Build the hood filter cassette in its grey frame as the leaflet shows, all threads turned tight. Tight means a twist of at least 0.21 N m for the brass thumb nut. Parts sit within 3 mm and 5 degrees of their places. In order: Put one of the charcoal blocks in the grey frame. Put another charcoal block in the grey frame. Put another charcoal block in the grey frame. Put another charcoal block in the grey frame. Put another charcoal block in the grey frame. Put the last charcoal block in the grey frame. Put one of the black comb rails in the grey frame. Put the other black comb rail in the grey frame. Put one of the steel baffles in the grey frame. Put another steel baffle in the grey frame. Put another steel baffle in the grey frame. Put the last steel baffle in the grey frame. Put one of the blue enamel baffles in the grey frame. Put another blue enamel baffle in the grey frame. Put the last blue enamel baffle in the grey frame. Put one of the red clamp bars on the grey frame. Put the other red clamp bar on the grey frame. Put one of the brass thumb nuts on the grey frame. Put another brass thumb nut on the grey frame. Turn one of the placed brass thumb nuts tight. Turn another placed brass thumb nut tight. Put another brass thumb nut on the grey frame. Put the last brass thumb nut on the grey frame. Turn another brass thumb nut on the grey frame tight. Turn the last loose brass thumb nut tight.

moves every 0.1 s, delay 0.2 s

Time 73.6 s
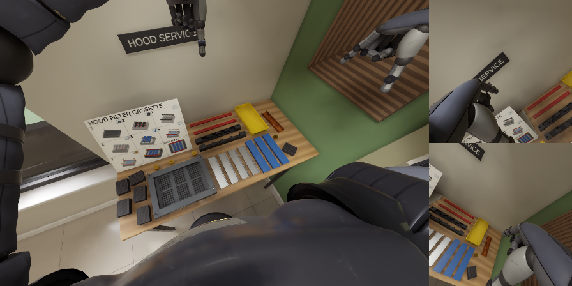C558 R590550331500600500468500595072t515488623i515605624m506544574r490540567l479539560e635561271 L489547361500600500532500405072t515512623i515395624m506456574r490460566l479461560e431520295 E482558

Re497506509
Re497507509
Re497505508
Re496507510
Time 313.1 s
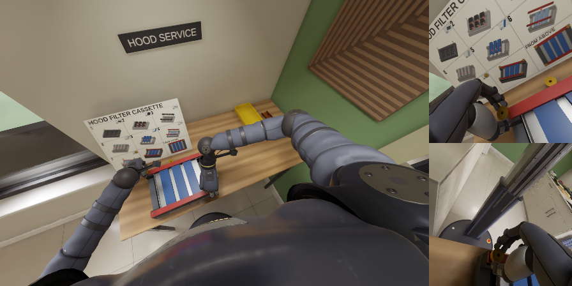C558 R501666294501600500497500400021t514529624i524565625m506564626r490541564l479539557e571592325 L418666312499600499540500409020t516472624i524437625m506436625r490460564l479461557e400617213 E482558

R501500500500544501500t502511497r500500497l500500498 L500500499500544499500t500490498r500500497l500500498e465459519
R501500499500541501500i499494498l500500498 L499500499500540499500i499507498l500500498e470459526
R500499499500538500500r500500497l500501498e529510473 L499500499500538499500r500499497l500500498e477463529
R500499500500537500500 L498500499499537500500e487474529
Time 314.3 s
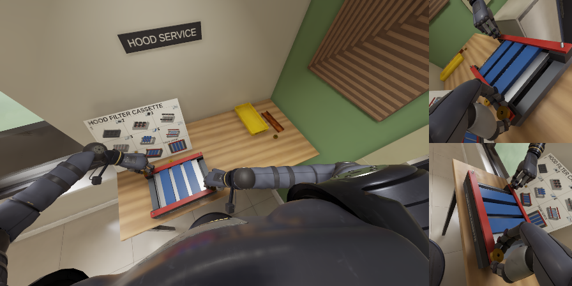C558 R501666293500600499410500543020t515529624i524565625m506564626r490542557l478542551e603610284 L418666311499600501400499500020t515471624i524437626m506436625r490458557l478459551e380591243 E482558

R499500500501556500500 L499500501499556500500
R499500500500556499500e442525445 L500499501499556500500e521493536
R499499500500552499500 L500499501500552500500
R499499500500541499500 L500499501500541500500
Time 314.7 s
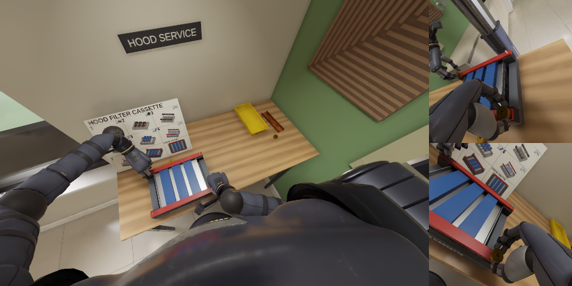C558 R501666294499600500462499593020t515529624i523564625m506563625r490542556l478542551e589625255 L418666312500600500426500567020t515471624i524437626m506436625r490458556l478458551e389591262 E482558

R499500500500529499500i500496499m499496498r500501499 L500499501499528500500
R499499500500515499500 L501500501499514501500
hold
L500499500
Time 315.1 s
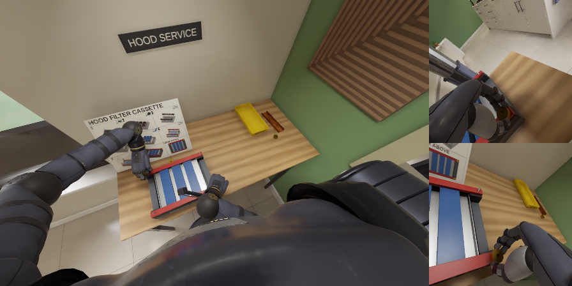C558 R501666294499600501534500594020t515529624i524564625m506563625r490542556l478542551e568630240 L418666312501600500490500600020t514472624i524438626m506436625r490458556l478458551e395589270 E482558

L500499500
Rt502508498i499497499m500498499 Lt501493498i499505498m500503499
R500500500t500502500i500499500m500499500 L500500500t500498500i500501500m500501500
R500500499500496500500t500499500i500501500m500501500e507500505 L500500500500496500500t500501500i500499500m500499500
R500500499500485500500t500498500i500503500m500502500e519499512 L500500500500485500500t500502500i500497500m500497500
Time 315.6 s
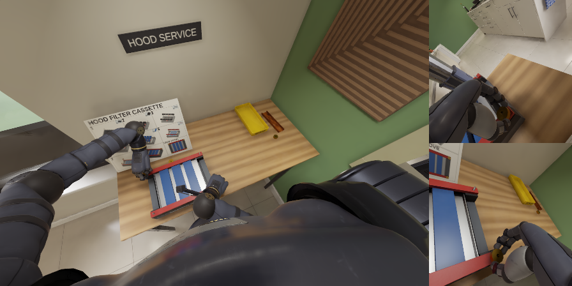C558 R501666293500600501538499593020t514529624i524564625m506563625r490543556l478542551e566630239 L418666312500600500494500600020t514472624i524438626m506436625r490458556l478458551e395588271 E482558

R500500500500473500500t500496500i500504500m500504500 L500500500500473500500t500503500i500496500m500496500
R500500500500459500500t500495500i500504500m500506500r500500501l500500501 L500500499501459500500t500505500i500493500m500495500r500500501l500500501e487504484
R500500500500449500500r500499504l500498503 L500500499501450500500t501503500m500496500r500500503l501502503
R501500500499445500500t501499500l501498505e557476555 L500500499501446500500m500499500r500501503l500501503
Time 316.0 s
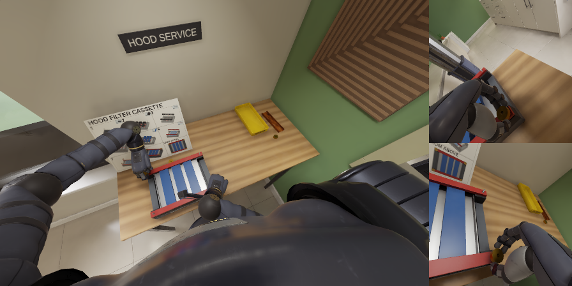C558 R501666293500600501516499599025t514526625i524567625m506565625r490543556l478542551e574629244 L418666312500600499472500596025t514474624i524435626m506432625r490458556l478458551e394589269 E482558

R501500499499445500500m501501500r500498506l500499503 L500500499500445500500i499499500r500502506l501502505
R500500500499445501500r500500504l501498503 L500500500500445499500l500500503e477501457
R500500500499445501500r500500504l501498503 L500500500501445500500r500500504l500500503
R500500500499446500500r500500502l501499504 L499500499501446500500r500500502l500500502
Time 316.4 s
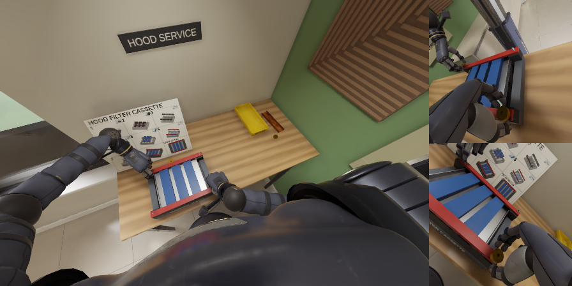C558 R501666293500600501441500580032t515523625i524570625m506570625r490541560l478540555e596620266 L418666312499600500412499547032t515477624i524429626m506430625r490459560l478460555e385592255 E482558

R500500501499449500500r500500502 L500500498501449500500r500500502
R501499502499455501500 L500500499501455500500r500500502l501500501
R501499502499460501500r500499501 L500500500501460500500r500500502l501500501e490490474
R500500502499462500500r500499501 L501500499501462500500
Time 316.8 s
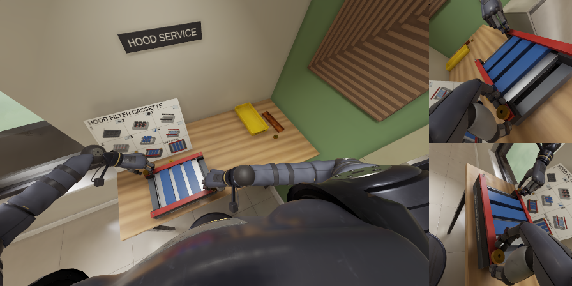C558 R501666293501600500402501521032t515523625i524570625m507570625r490541564l479539558e604604293 L418666311499600499403499477032t515477624i523429626m506430625r490459564l478460558e377590236 E482558

R499500501499462500500 L502500499501463500500e500505476
R499500500499463500500 L503500499500464499500l500501501e510522472
R499500500499462500500 L503500500500462500500e521535471
R499500500500457500500 L501500500500457501500e531544471
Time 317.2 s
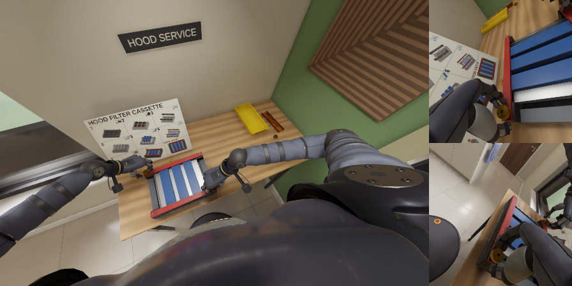C558 R501666293500600500411500455032t515523625i524570625m507570625r490540566l479539559e597594311 L418666311499600500439499421032t515477624i523429626m506430625r490459566l479460559e375589225 E482558

R499500500500453500500 L499500500501453501500
R500500500500449499500 L498500500500449501500
R499500500500446499500 L499500501500446501500
R499500500500445499500e446496516 L499501501500444501500
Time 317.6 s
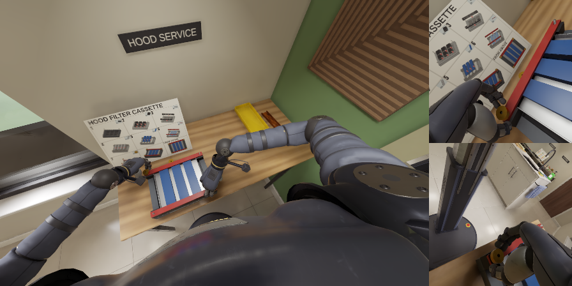C558 R501666294500600500455500410032t515523625i524570625m507570625r490540566l479539559e583592321 L419666311500600500497500400032t515477624i523429626m506430625r490459566l478461560e387606214 E482558

R499500500500446499500t500504500i500497500m500496500 L500500500500445501500t500496500i500504500m500503500
R499500500500455499500t500506500i500495500m500495500 L501500500499455501500t500495500i500506500m500505500
R500500500500467499500m500495500 L502500500499468501500t500495500i500506500
R500500500500482500500t500505500i500495500m500495500 L502500500499482501500t500498500i500506500m500505500
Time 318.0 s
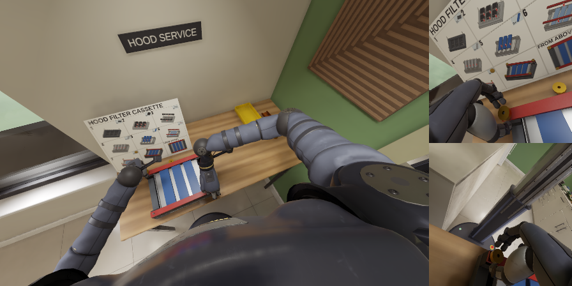C558 R501666293500600500525500403032t515524625i524570625m507570625r490540566l479539559e561591327 L418666312500600500564500423032t515477624i523429626m506430625r490459566l478461560e411624216 E482558

R500500500500496500500t500500499i500495500m500497500 Lt500501500i500502500m500505500
R500500500501511500500t500503499i499499500m500499499 L501501500499509500500t500501500m500505500
R500500500501523500500t500508498i499498499m500497498r500500499l500500499 L501501500499523500500t501495499i500504499m500501499
R500500500500537500500t501513497i498496498m500495498r500500497l500500497e532502497 L502500499500538500500t501490498i499506498m500502498r500500498l501499498e459482480
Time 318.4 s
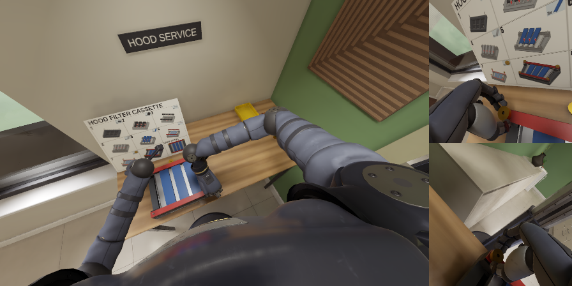C558 R501666293501600500562499421022t515528625i525565626m507565626r490540566l479539559e553591328 L418665311500600500590500455023t515474625i524435626m506436626r490459566l478461560e421628222 E482558

R501500500500549500500i499494498l501500497 L502500499500549499500i499506498r500500497
R501500500500554500500t503512497r500500497 L501500499500554499500i499506498m500504498l501500497
R501500500500555501500m499495498r500500497l501501498 L501500499500555499500t499491498i499507498m500505498r500500497l501500497
R502500499500551501500l500500498e548499483 L501500499500551499500t500490497i499508498m500506498r500500497
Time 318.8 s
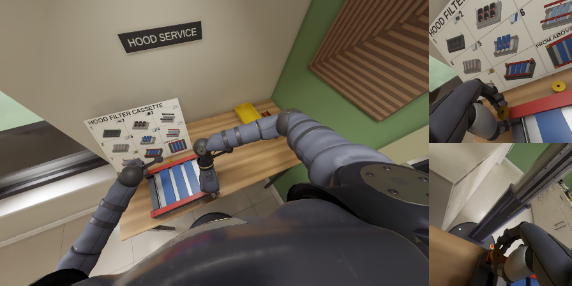C558 R501666294501600500513500401020t514530624i524565625m507564625r490540563l479539557e567591326 L418666311499600499555500416021t516472624i524436626m506436625r490459565l479461558e405620214 E482558

R502500499500547501500r500500497l500500498 L501500499500547499500r500500497l500500498
R501500499500544501500r500500497l500500498 L501500499500543499500r500500497l500500498e466458521
R501499499500540501500e532505476 L500499499500540499500l500500498e471459527
R501499499500537501500t503511497r500501498l500501498e528512470 L499499498499538499500i499506498r500499497l500499498e479464530
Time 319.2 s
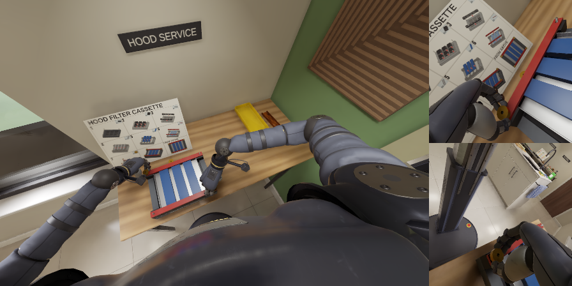C558 R501666294501600500448500415020t514530624i524565625m506564625r490540561l479539555e587592319 L418666311499600500489499401020t515471624i524436626m506436625r490460562l479461555e384602215 E482558

R501500499500537500500 L498500499499536499500e488476528
R501500498500538500500 L498500499500537500500
R500499498501538500500i499493498r499501499l500501499 L499499499500538500500i499507498r500499498l500499498
R500500497501541500500 L499499499499542499500
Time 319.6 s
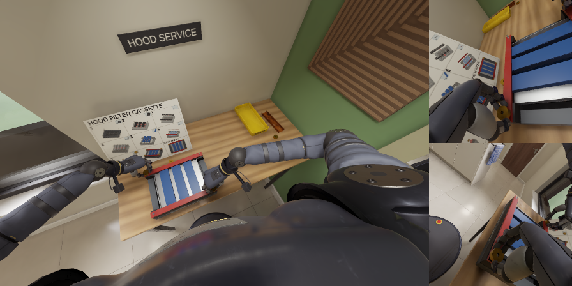C558 R501666294500600499406500466019t514530624i524565625m506564625r491541558l479540552e599596307 L418666311499600500430499429020t515471624i524437626m506436625r490459558l479460553e375588227 E482558

R499500497501547500500 L499499499499548499500
R499499498501553500500r500501499l500501499 L499499499500552500500r500499499l500499500
R499499498501555501500 L499499499500554500500e519502547
R499499499501556501500 L499499500499555500500
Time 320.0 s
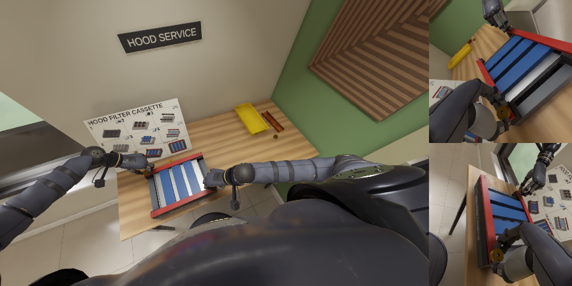C558 R501666293500600499404501528019t514530624i524565625m506564625r490542557l478541551e604607289 L418666311500600500401500484020t515471624i524437626m506436625r490458556l478459551e378591239 E482558

R499499499501556500500 L499499500499556500500
R499499499501556499500e447530437 L500499500499556500500
R499499499501556499500 L500499500500555500500
R499499499501551499500e441516457 L500499500500549500500e515492525
